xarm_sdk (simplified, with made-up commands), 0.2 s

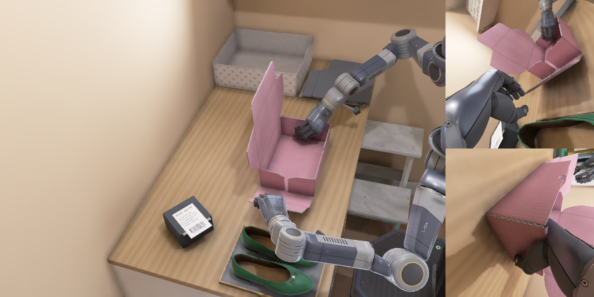R 523 -143 837, 69 -13 -71, 1 98 -17, 14, tips 9 31 122, 21 59 123, 4 61 123, -13 63 121, -28 65 109. L 532 330 921, 44 -34 -83, -23 85 -47, 20, tips 15 -30 124, 21 -65 125, 4 -65 125, -13 -65 122, -27 -67 109. Base. Camera 288 1150 2009, 30 -66 -69, -94 -33 -9
right.set_servo_cartesian([523.3, -143.5, 836.6, -166.2, 42.9, -171.2])
right.set_gripper_position(123)
right.move_thumb(9.3, 31.5, 121.7)
right.move_index(20.6, 59.5, 122.9)
right.move_middle(4.4, 61.3, 122.5)
right.move_ring(-12.6, 63.4, 121.4)
right.move_little(-27.7, 65.3, 108.9)
left.set_servo_cartesian([532.0, 330.0, 920.8, -150.5, 17.4, -155.2])
left.set_gripper_position(173)
left.move_thumb(15.0, -30.0, 123.9)
left.move_index(20.7, -64.5, 125.1)
left.move_middle(4.1, -64.7, 124.9)
left.move_ring(-12.5, -65.3, 121.6)
left.move_little(-27.2, -66.9, 109.3)
base.move(0.0, 0.0, 0.0)

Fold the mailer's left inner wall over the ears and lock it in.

right.set_servo_cartesian([523.4, -144.7, 831.5, -165.5, 44.2, -170.8])
right.set_gripper_position(110)
right.move_thumb(9.7, 32.7, 121.4)
right.move_index(20.6, 59.6, 122.9)
right.move_middle(4.4, 61.4, 122.5)
right.move_ring(-12.5, 63.5, 121.4)
right.move_little(-27.6, 65.3, 108.9)
left.set_servo_cartesian([532.1, 319.9, 901.3, -148.4, 16.9, -154.6])
left.set_gripper_position(182)
left.move_thumb(15.1, -29.2, 124.1)
left.move_index(20.7, -64.9, 125.1)
left.move_middle(3.4, -65.1, 124.8)
left.move_ring(-12.6, -65.2, 121.6)
left.move_little(-27.0, -66.9, 109.3)
